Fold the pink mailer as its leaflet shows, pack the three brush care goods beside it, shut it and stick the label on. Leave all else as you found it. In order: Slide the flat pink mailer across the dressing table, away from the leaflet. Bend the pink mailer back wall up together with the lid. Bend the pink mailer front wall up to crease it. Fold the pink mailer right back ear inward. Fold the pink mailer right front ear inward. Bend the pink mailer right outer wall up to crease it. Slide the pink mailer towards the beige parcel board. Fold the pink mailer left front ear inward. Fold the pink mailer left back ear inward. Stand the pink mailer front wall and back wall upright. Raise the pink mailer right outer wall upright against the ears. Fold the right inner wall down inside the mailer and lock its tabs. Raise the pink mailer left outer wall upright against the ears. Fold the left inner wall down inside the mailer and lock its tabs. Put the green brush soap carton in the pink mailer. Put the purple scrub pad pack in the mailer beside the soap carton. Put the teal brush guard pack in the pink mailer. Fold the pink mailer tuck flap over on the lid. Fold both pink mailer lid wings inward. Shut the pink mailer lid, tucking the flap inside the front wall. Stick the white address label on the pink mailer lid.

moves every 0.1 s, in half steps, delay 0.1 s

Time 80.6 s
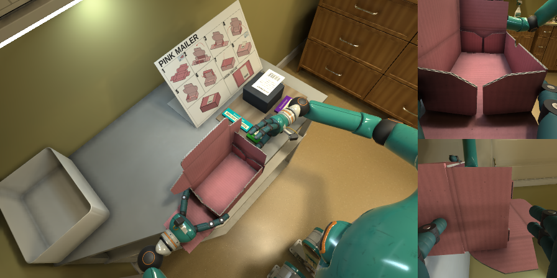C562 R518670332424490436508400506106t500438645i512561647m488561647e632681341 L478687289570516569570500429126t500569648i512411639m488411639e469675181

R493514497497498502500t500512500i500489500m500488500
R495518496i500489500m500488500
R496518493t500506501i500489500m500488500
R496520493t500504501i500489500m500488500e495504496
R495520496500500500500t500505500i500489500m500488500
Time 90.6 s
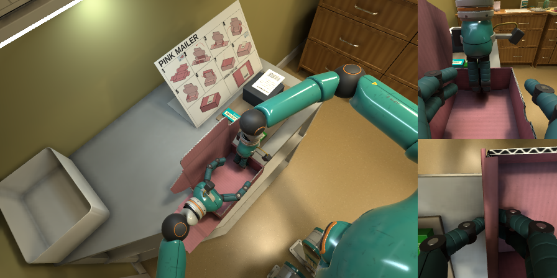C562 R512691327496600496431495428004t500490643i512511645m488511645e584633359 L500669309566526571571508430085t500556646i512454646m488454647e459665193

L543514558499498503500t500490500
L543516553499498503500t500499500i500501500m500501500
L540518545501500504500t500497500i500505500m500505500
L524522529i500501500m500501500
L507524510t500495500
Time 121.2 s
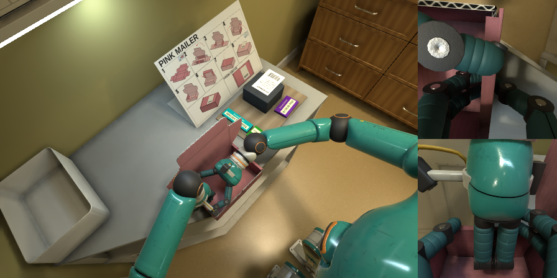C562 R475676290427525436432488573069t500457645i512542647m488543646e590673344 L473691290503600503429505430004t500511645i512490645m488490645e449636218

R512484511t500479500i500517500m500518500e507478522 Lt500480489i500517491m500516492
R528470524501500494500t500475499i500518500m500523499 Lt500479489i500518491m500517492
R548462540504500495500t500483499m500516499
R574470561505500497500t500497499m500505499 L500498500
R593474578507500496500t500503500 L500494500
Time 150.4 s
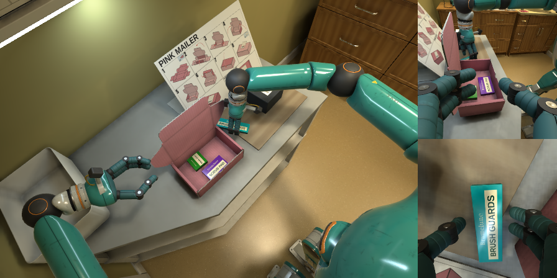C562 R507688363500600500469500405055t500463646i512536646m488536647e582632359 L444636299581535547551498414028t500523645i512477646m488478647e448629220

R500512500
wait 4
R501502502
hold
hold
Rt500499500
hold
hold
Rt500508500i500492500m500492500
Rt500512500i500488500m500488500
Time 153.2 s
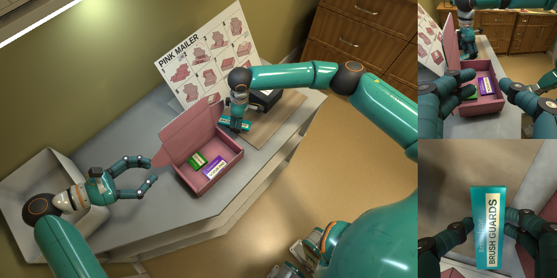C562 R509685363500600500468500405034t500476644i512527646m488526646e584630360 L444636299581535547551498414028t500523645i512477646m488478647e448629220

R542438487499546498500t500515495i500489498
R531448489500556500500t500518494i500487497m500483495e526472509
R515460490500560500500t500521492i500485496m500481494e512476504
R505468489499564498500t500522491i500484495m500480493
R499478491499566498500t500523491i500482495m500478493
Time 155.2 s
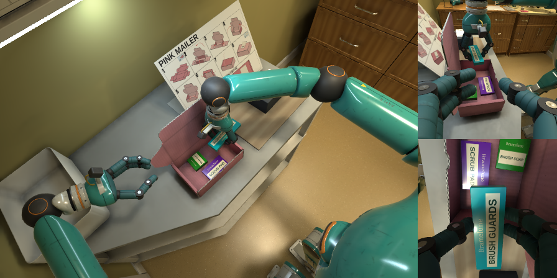C562 R489667336500600500424500565034t500476644i512527646m488526646e562622347 L444636299581535547551498414028t500523645i512477646m488478647e448629220

R427508438501516502500t500520492i500485496m500481494
R466502470501508502500t500523491i500484495m500479493
Rt500521492i500485496m500480494
Rt500516494i500489497m500484495
hold
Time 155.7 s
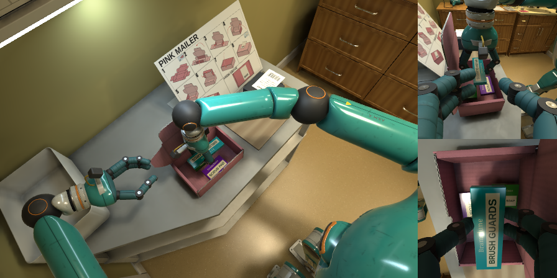C562 R475668323500600500433500574034t500476644i512527647m488526646e549620332 L444637299581535547551498414028t500523645i512477646m488478647e448629220

hold
hold
R498500501
hold
hold
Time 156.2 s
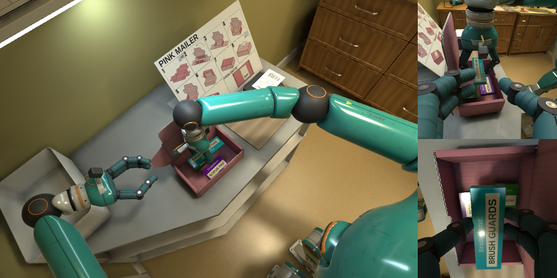C562 R475668323500600500433500574034t500475644i512527647m488526646e549620332 L444636299581535547551498414028t500523645i512477646m488478647e448629220

hold
R502528496
R504558495
R503568498
R500560500
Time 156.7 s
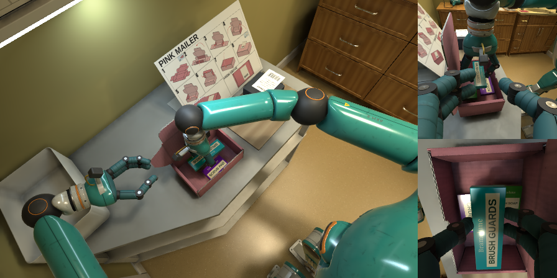C562 R475676323500600500433500574034t500475644i512527647m488526646e549626333 L444637299581535547551498414028t500523645i512477646m488478647e448629220

R499550498
R500540500
R500530500
R500522500
R500512500
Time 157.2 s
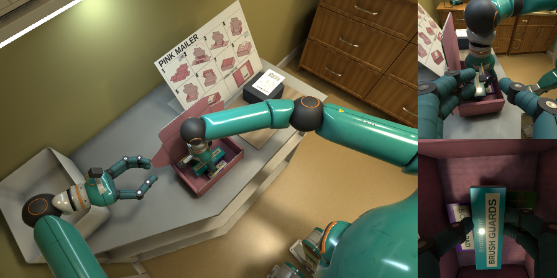C562 R475687323500600500433500574034t500475644i512527647m488526646e550631332 L444636299581535547551498414028t500523645i512477646m488478647e448629220

hold
Rt500518494i500488497m500483495
Rt500517495i500489498m500484495
R500500500t500513496i500492498m500488496
R500498500t500504499i500497500m500496499
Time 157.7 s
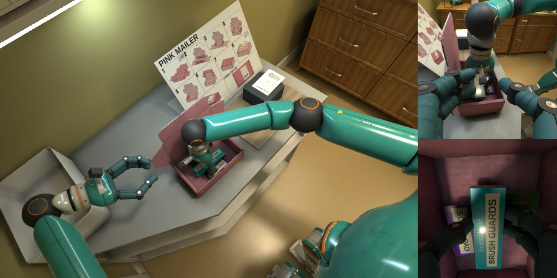C562 R475688323500600500433499574034t500475645i512527646m488526646e550632332 L444636299581535547551498414028t500523645i512477646m488478647e448629220

R500494500t500499500i500501500m500501500
R500482500t500498500i500502500m500502500
R500468500t500497500i500503500m500503500
R500454500t500497500i500504500m500504500
R500442500e498462504
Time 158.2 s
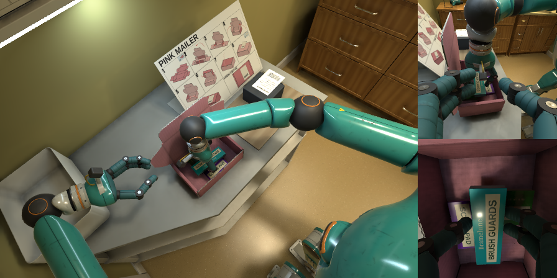C562 R475683323500600500433500574040t500472645i512530647m488529646e550630332 L444636299581535547551498414028t500523645i512477646m488478647e448629220

R500430500t500497500i500502500
R500426500t500497500
R500452500
R500484500
Rt500499500
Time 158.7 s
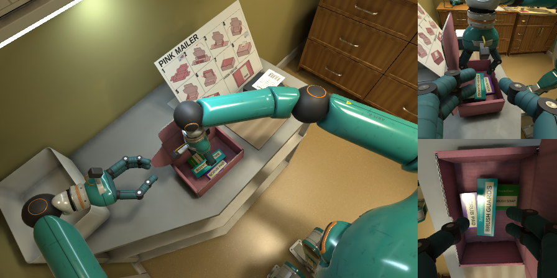C562 R475668323500600500433499574047t500468645i512532647m488531646e549621333 L444636299581535547551498414028t500523645i512477646m488478647e448629220

hold
R506500501498500501500t500503501i500496500m500496501 L499498503500498500500
R537498519496500505500t500504501i500495500 L493492526501490502500
R572494539495500511500t500504500i500495500m500495500 L487484549504480502500
R586488553492498513500t500505500i500495500m500494500 L491484562504474502500
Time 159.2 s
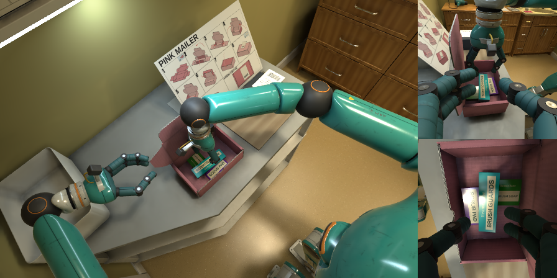C562 R480668325497600499433499574041t500470646i512529647m488528647e553622337 L442635303578535552556499417028t500523645i512477646m488478647e448629220

R585482556490498514500t500505500i500495500m500495500e603512583 L496488558504472502500
R578474559491498516500t500505499i500496499m500496499e604504570 L501492548505472504500
R572468560488498518500t500502500i500498500m500498500 L507494539505472504500
R567452568486498522500t500506499i500496499m500495499 L516500535504480502500
R561432577485498524500t500501500i500499500m500499500 L524506529503490501500
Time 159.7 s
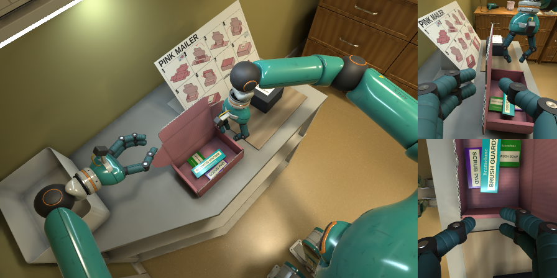C562 R502661341481598489432495573030t500476645i512523646m488523647e581625359 L442633317562534571574503433028t500523645i512477646m488478647e448629218

R551424579484498527500 L528510524
R538426578484498527500m500502500 L527514523500498500500
R516446564487498523500 L523514520
R493470548489498519500 L519512518
R465488533493498512500t500499500 L514510514e501500502
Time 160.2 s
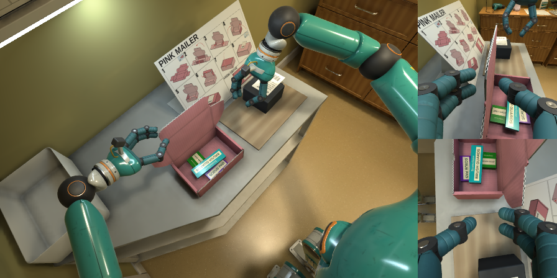C562 R511643360459588476432488573028t500477645i512522646m488522646e602624365 L449635324560534573576504436028t500523645i512477646m488478647e448632217

R441496523 L511506509
R452500511 L506502506
R481500503
hold
hold
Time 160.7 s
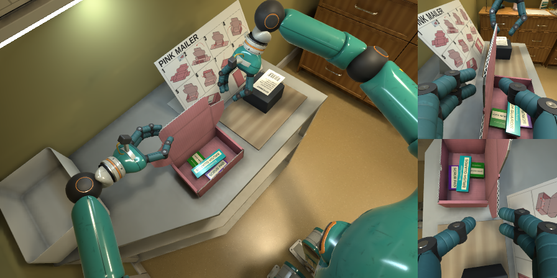C562 R501642364456586474432487572029t500476645i512522646m488523646e594623363 L451637326560534573576503436028t500523645i512477646m488478647e448633218

Lt500498500i500502500m500503500
Lt500495500i500505500m500505500
Lm500505500
Lt500495500i500505500m500505500
Lt500495500i500505500m500505500
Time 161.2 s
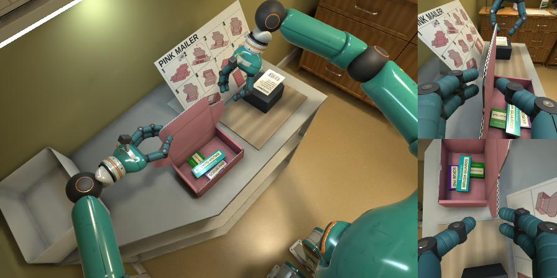C562 R502642364456586474432487572029t500476645i512522646m488523646e594623363 L451637326560534573576504436019t500519645i512482646m488483647e449632218

Li500505500m500505500
Lt500496500i500505500m500505500
Lt500496500i500505500m500505500
Lt500496500i500505500m500505500
Lt500496500i500505500m500505500
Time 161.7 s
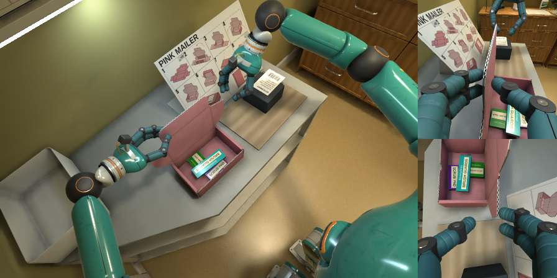C562 R502642364456586474432487572029t500476645i512522646m488523646e594623363 L451637326560534573576504436007t500513645i512488647m488489647e449632218

Lt500496500i500505500m500506500
Lt500496500i500505500m500505500
Lt500498499i500501499m500502499
Lt500489494i500508496m500509495
Lt500480489i500514492m500516491
Lt500477486i500518491m500519490
L500500500501500502500t500478487
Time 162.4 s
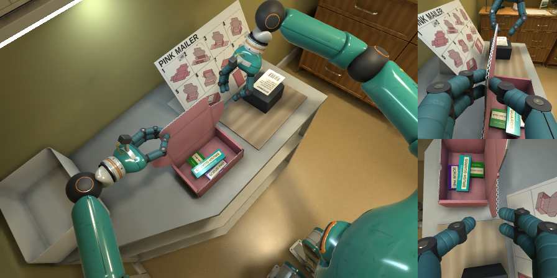C562 R502642364456586474432487572029t500476645i512522646m488523646e594623363 L451637326560534573576504436000t500508644i512494646m488494646e449633218

L506504494513504513500m500519490
L512508485531510528500
L517512479543516543500
L519516475552518557500
L519522475558518565500m500516492e505538451
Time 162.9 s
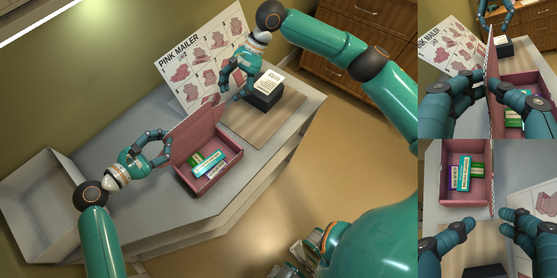C562 R502642364456586474432487572029t500476645i512522646m488523646e594623363 L455637323558530576566538435000t500508644i512492646m488495646e449637213

L521528477558518569500t500479488i500521490
R498502501 L517534479554516574500
L512540485553512575500i500523488
L506542491551508576500
L502540496548504576500e516544470
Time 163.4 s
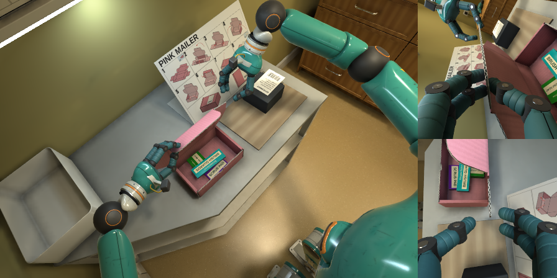C562 R502642364456586474432487572029t500476645i512522646m488523646e594623363 L459642317550524584512594467000t500508644i512492646m488495646e451648201

L500536500545500571500i500520491
L498536501543496568500
L495532503541494564500
L494530506538492561500
L493526507534490552500
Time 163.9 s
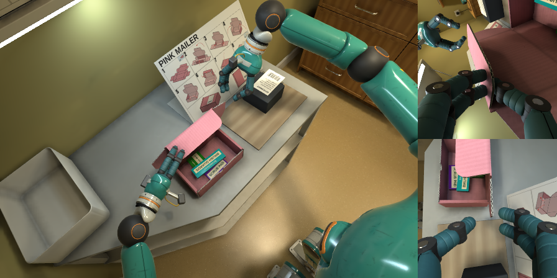C562 R502642364456586474432487572029t500476645i512522646m488523646e594623363 L459649318534514593451587505000t500509645i512493645m488495646e457662195

L493522507531492542500
L494516506519494528500e522530500
Lt500477486i500519491
L502502499484502484500
L504492495466508456500
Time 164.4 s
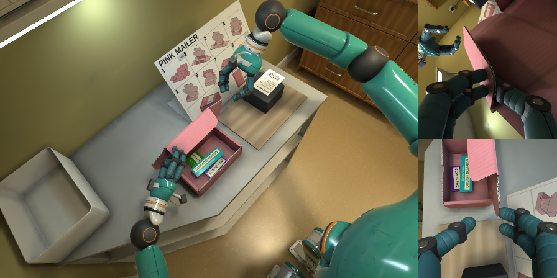C562 R502642364456586474432487572029t500476645i512522646m488523646e594623363 L458651318528506596434574515000t500509645i512493646m488495646e462670195

L504484492451510437500
L503480493446510426500e456422510
L501478497446506423500
L499478498448502426500
L499486498465500451500
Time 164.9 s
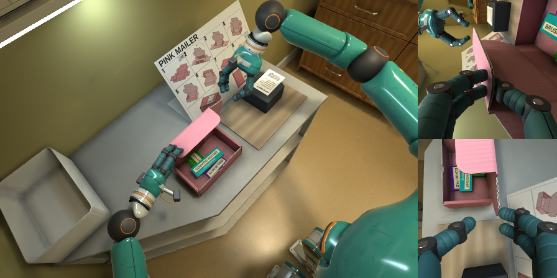C562 R502642364456586474432487572029t500476645i512522646m488523646e594623364 L459646317544521587487598483000t500509645i512494646m488494646e454655197

L497496499484500479500
hold
L500504500t500477486i500516492
Lt500480488i500514493m500514493
Lt500491496i500506498m500506498
Lt500501500i500499500m500499500
Lt500502500i500498500m500499500
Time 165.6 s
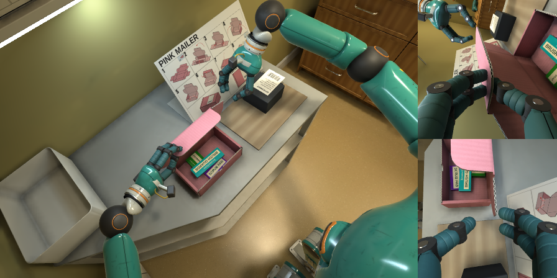C562 R502642364456586474432487572029t500476645i512522646m488523646e594623363 L459644317548524585501596472000t500509645i512493646m488493646e452651199

Lt500503500i500497500m500497500
Lt500504500i500497500m500497500
Lt500510500i500489500m500488500
Lt500512500i500483500m500483500
Lt500510500i500484500m500484500
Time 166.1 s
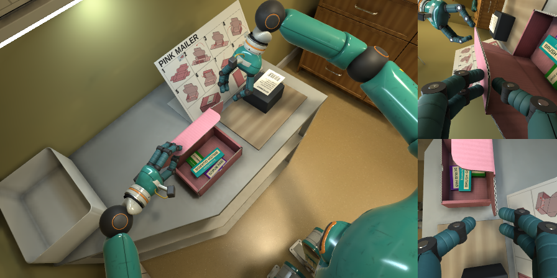C562 R502642364456586474432487572029t500476645i512522646m488523646e594623364 L459645317548524585501596472013t500517645i512486646m488486646e452651199

Li500492500m500492500
L499500498t500503500i500499500m500499500
L489494481497500495500
L478490457493500490500
L471486450487496487500
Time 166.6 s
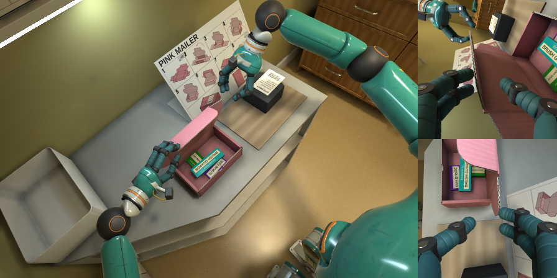C562 R502642364456586474432487572029t500476645i512522646m488523646e594623364 L457643313548524584505595469032t500525645i512476646m488476646e452650196

L470486455481492486500e495460460
L467486462467482483500e489432462
L464486468452472482500
L465484473443468483500
L465482473442466481500
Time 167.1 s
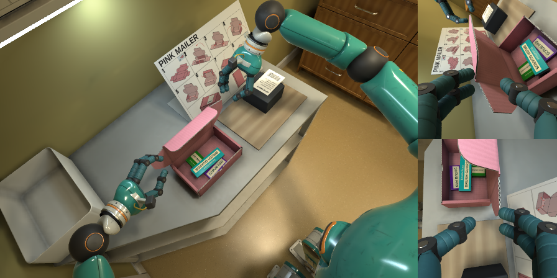C562 R502642364456586474432487572029t500476645i512522646m488523646e594623364 L448640303538547580527577442032t500525645i512476646m488476646e449632188

L464484476442466481500
L467486479442466481500
L472488487440466482500
L477490494443466483500
L484496506452472486500
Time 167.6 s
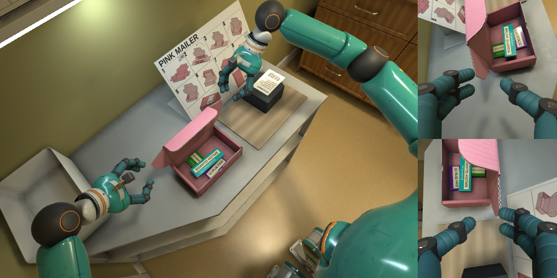C562 R502642364456586474432487572029t500476645i512522646m488523646e594623364 L440637297528576558556536426032t500525645i512476646m488476646e448619196

L492504517464480490500
L501518538479488494500
L509528557
L509524547
hold
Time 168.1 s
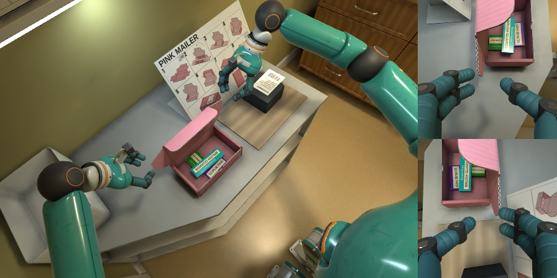C562 R502642364456586474432487573029t500476645i512522646m488523646e594623364 L440642307528586543568514428032t500525645i512476646m488476646e448618216

hold
hold
R478516507495498496500 L499524517492494491500t500499500i500502500m500501500
R457532512490496492500 L498546533484488484500t500496499m500502500e507506553
R456540506492494491500 L503552534487492487500t500499500m500501500
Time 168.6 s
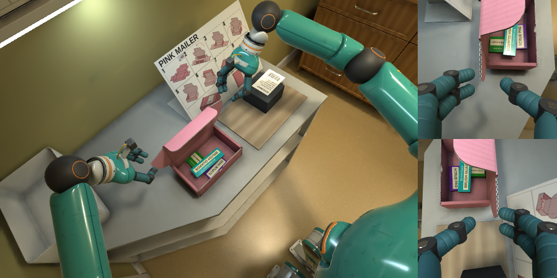C562 R499644365458586472431490572029t500476645i512522646m488523646e591623363 L440645309530586541570509430031t500525645i512477646m488477646e448618218

R469538497494496494500 L510542522t500495498i500503499m500504499
R481534489498498497500 L515536512t500501500i500499500m500499500
R485532488 L512524511t500501501i500500501m500500501
R488528489 Li500499501m500499501
R491522494 L501506502
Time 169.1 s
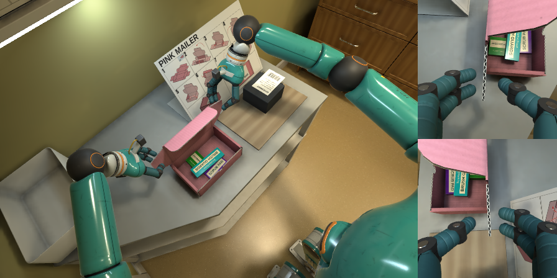C562 R491654363463587467429496570029t500476645i512522646m488523646e581626359 L442655314532587538572503431028t500523645i512478646m488477646e449622224

R495512496
hold
L500498500
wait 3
Rt500504500i500496500m500496500 Lt500495500i500505500m500505500
hold
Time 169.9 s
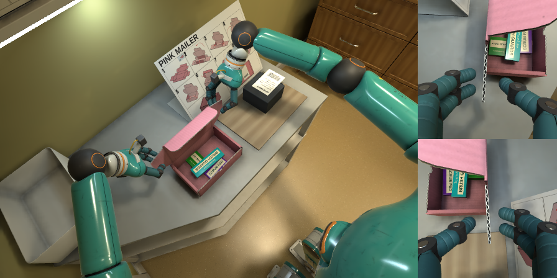C562 R491656363462587467429496570029t500476645i512522646m488523646e580627358 L442655314532586538572504431029t500524646i512478647m488478647e449622224

Rt500504500m500496500 Lt500494500i500505500m500505500
Rt500504500i500496500m500496500 Lt500494500i500505500m500505500
Rt500504500i500496500m500496500 Lt500495500i500505500m500505500
Rt500504500i500496500m500496500 Lt500495500i500505500m500505500
Rt500504500i500496500m500496500 Lt500495500i500505500m500505500
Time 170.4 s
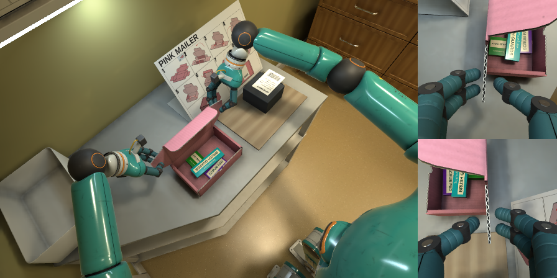C562 R491656363462587467429496570018t500482645i512517646m488517646e580627358 L442655314532586538572504431014t500516646i512484647m488484647e449622224

Rt500504500i500496500m500496500 Lt500495500i500505500m500505500
Rt500504500i500496500m500496500 Lt500495500i500505500m500506500
Rt500504500i500496500m500495500 Lt500495500i500506500m500506500
Rt500504500i500496500m500495500 Lt500495500i500506500m500506500
Rt500504500i500496500m500495500 Lt500495498i500504498m500504498
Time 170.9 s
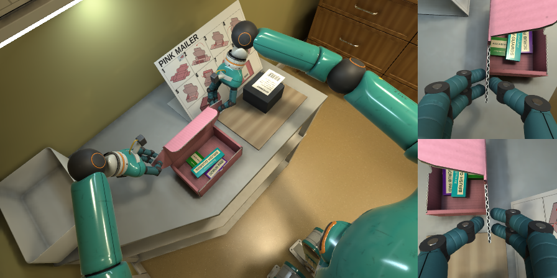C562 R491656363462587467429496570007t500488645i512511646m488512646e580627358 L442655314532586538572504431001t500509646i512491647m488491647e449622224

Rt500504500i500496500m500495500 Lt500486492i500510494m500511494
Rt500504500i500496500m500495500 Lt500478486i500517490m500517490
Rt500504498i500497498m500497498 Lt500476485i500519490m500519490
Rt500513493i500490495m500490495
Rt500521487i500484491m500483491
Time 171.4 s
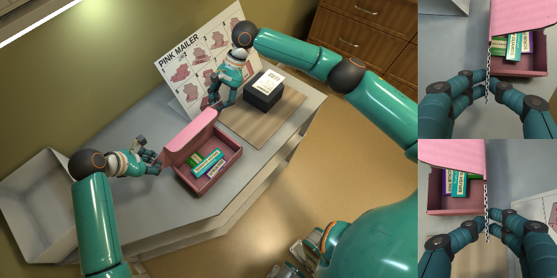C562 R491656363462587467429496570000t500491646i512508647m488508647e580627358 L442655314532587538572504431000t500507645i512493646m488493646e449622224

Rt500523486i500482491m500482490
R503500498498508501500t500522487m500482490e510496508 L502500499499492498500
R507500493496520498500m500482491 L506500494498480497500
R511500488493534497500 L511500491498466494500
R512500485493546497500 L517500489498454494500
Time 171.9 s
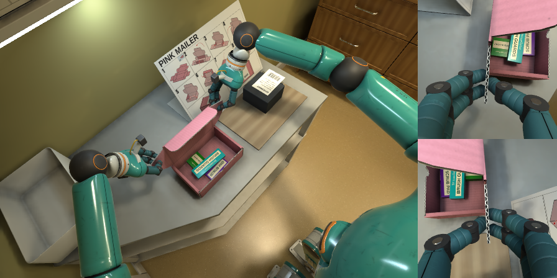C562 R491656362461586469434497575000t500493644i512507646m488507646e583627360 L443655314531586540577502436000t500507645i512493646m488493646e449622222

R511500481491556497500 L519500489499446491500
R511500476487560499500 L523500492499442488500
R506502472486562500500 L526500495501438487500t500478487i500517492m500521490
R502502470484564501500 L528502498503436486500e498484465
R499504469485564503500 L530502502504438485500
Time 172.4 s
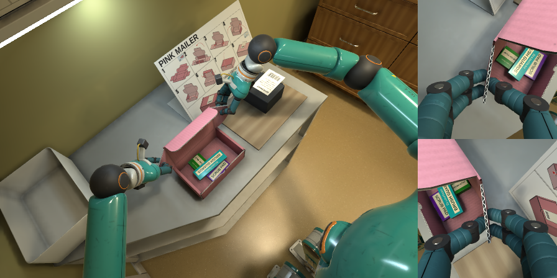C562 R494656357449585487486507599000t500493644i512506646m488508646e596631364 L448655311513585551599493487000t500506645i512493646m488492646e447620208

R494504470486562504500 L529502504506438487500
R491504472484562506500 L526502509508438487500
R488504472486562507500e488502496 L525502512510440486500
R486504476488556508500e482502495 L522502514509446489500
R485504481491548508500e476504492 L520500516509452492500
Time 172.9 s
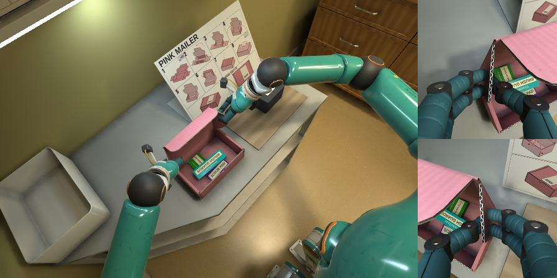C562 R493656350443582508542520589000t500492645i512507646m488507646e595632363 L455656312491582557589480542000t500507645i512493646m488492646e447619207

R489504483494538509500 L517500511511462495500
R496506483501526512500 L516502506513476501500
R503512483510514515500 L517508496516486509500t500476486i500518491m500519491
R511518481518506519500 L518512488520494516500
R514522478522500522500e524556496 L521516484524500522500
